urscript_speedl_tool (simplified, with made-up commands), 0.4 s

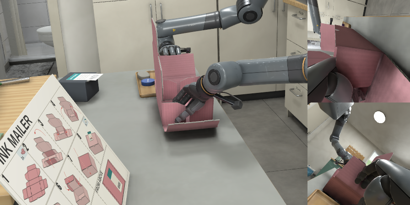R 48 467 1582, 4 66 -75, 6 -75 -66, 45, tips 17 16 123, 26 78 125, 6 77 124, -15 78 121. L 39 519 1257, -67 75 -1, 3 1 -100, 0, tips 15 -38 123, 24 -51 125, 6 -51 123, -13 -50 121. Base. Camera 1321, -2 35 94, 100 7 0

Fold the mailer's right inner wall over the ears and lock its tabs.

right: speedl(in_tool([0.009, 0.074, 0.043, 0.00, 0.00, 0.00]), a=5)
right: rq_move(135)
right: set_thumb([0.000, 0.000, 0.000])
right: set_index([0.000, 0.000, 0.000])
right: set_middle([0.000, 0.000, 0.000])
right: set_ring([0.000, 0.000, 0.000])
left: speedl(in_tool([0.000, 0.000, 0.000, 0.00, 0.00, 0.00]), a=5)
left: rq_move(254)
left: set_thumb([0.000, 0.000, 0.000])
left: set_index([0.000, 0.000, 0.000])
left: set_middle([0.000, 0.000, 0.000])
left: set_ring([0.000, 0.000, 0.000])
set_base([0.000, 0.000, 0.000])
